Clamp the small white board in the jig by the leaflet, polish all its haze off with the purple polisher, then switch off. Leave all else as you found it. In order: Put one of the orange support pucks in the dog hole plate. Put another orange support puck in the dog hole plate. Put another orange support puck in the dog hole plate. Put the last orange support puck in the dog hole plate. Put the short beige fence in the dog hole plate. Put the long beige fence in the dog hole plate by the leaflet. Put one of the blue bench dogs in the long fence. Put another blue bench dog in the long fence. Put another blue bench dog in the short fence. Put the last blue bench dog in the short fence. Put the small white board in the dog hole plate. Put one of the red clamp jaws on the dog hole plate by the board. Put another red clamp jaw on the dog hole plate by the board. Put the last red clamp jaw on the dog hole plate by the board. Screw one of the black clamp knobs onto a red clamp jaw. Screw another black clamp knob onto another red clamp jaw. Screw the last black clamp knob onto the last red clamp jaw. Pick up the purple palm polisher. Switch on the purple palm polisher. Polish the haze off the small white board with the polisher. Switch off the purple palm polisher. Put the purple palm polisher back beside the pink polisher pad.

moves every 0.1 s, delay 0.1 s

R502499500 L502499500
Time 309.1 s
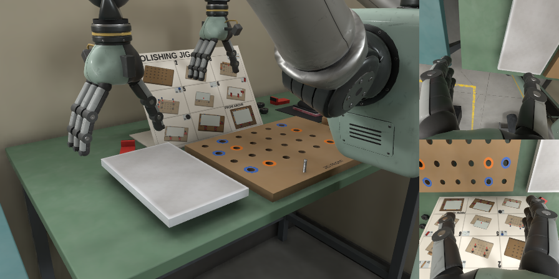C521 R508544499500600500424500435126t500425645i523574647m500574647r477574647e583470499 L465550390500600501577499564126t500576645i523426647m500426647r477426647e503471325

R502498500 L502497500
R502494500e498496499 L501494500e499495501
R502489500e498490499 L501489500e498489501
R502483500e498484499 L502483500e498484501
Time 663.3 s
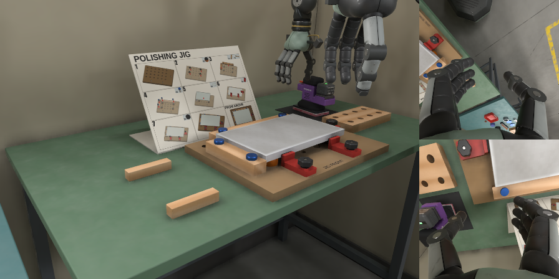C521 R577554549500600499416499446088t500447645i523552647m500552647r477552647e638459580 L556524377500600500496500400053t500537645i523465646m500465646r477465646e591443313

R509487558501495500500
R507488549501496500500
R507491539501496500500
R505493530501497500500
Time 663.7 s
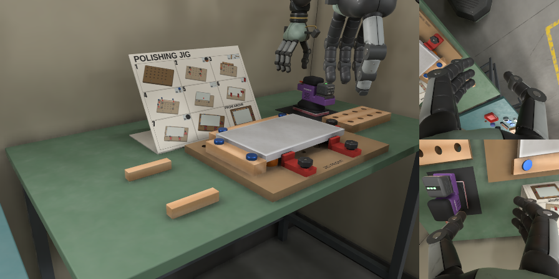C521 R580550568500600499419499441088t500447645i523552647m500552647r477552647e649460583 L556524377500600500496500400053t500537645i523465646m500465646r477465646e591443313

R504494522501498500500
R502495514
R501498505
hold
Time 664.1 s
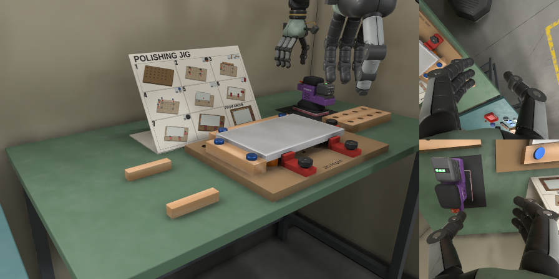C521 R581549575500600500420500440088t500447645i523552647m500552647r477552647e651460583 L556524377500600500496500400053t500537645i523465646m500465646r477465646e591443313

R502499499
hold
hold
hold
B501500490
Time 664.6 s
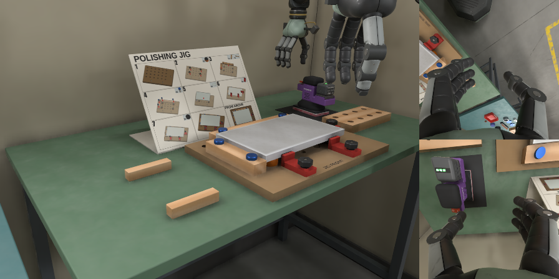C521 R581549575500600500420500440088t500447645i523552647m500552647r477552647e651460583 L556524377500600500496500400053t500537645i523465646m500465646r477465646e591443313

B502499474
B503499458
R501501502499500500500 B503498451
B503498452
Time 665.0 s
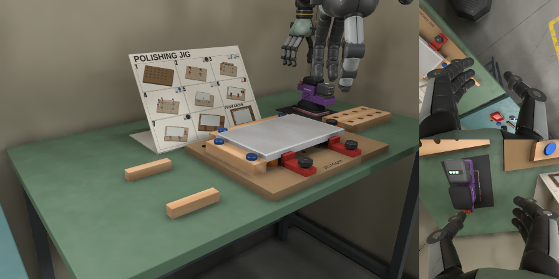C521 R596549584500600500414500449088t500447645i523552647m500552647r477552647e667460585 L549524390500600501485501401053t500537645i523465646m500465646r477465646e577443323

B502499465
B501500483
hold
hold
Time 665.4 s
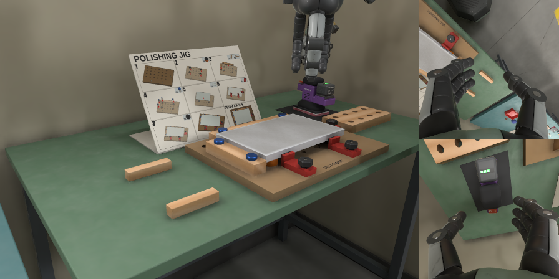C521 R605549589500600499411500455088t500447645i523552647m500552647r477552647e676460585 L546523399500600500478500402053t500537645i523465646m500465646r477465646e569443330

hold
hold
hold
hold
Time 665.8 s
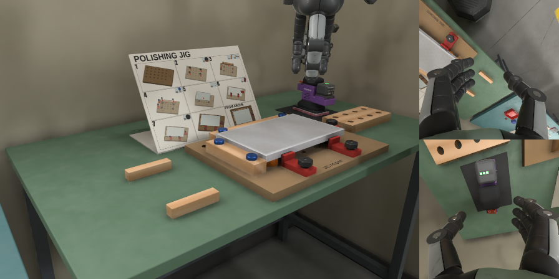C521 R605549589500600500411500455088t500447645i523552647m500552647r477552647e676460585 L545524399500600500478500402053t500537645i523465646m500465646r477465646e569443330

hold
hold
R504511493500498500500
R506524488500495500500
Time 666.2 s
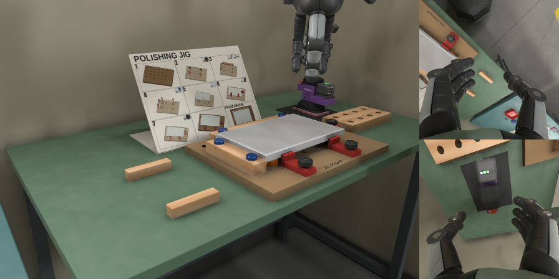C521 R605549589500600500411500455088t500447645i523552647m500552647r477552647e676461585 L546524399500600500478500402053t500537645i523465646m500465646r477465646e569442330

R506533489501495500500
R504535492501497501500
R503536495
R502534498
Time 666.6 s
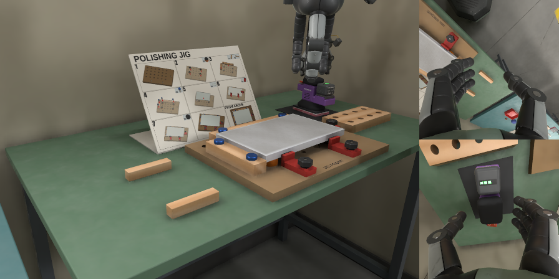C521 R607566584500600500414500449088t500447645i523552647m500552647r477552647e675465585 L546524399500600500478500402053t500537645i523465646m500465646r477465646e569443330

R501530500
R500524500
R500519499
R501514499
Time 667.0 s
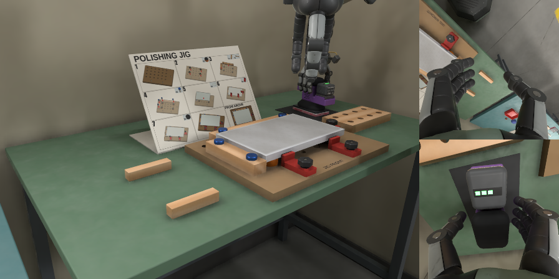C521 R607577584500600500414500449088t500447645i523552647m500552647r477552647e672469585 L545524399500600500478500402053t500537645i523465646m500465646r477465646e569443330

R501507499500500500500
R501502499
hold
Rt500504500i500499500m500499500r500498500
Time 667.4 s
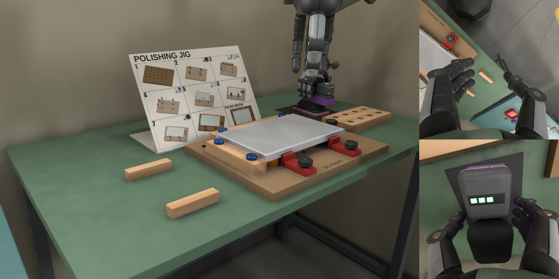C521 R607580584500600500414500449088t500447645i523552647m500552647r477552647e671469585 L546524399500600500478500402053t500537645i523465646m500465646r477465646e569443330

Rt500507500i500495500m500496500r500495500
Rt500510500i500492500m500492500r500491500
Rt500510500i500489500m500490500r500489500
Ri500488500m500489500r500488500
Rt500505500i500488500m500489500r500488500
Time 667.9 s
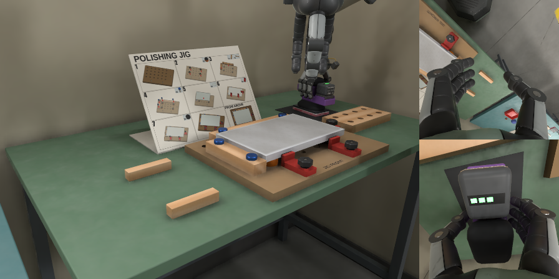C521 R607580584500600500414500449066t500457645i523540647m500541647r477539647e671469585 L546524399500600500478500402053t500537645i523465646m500465646r477465646e569443330

Rt500504500i500488500m500488500r500488500
Rt500506500i500488500m500488500r500488500
Rt500508500i500501500m500488500r500496500
Rt500511500m500488500r500502500
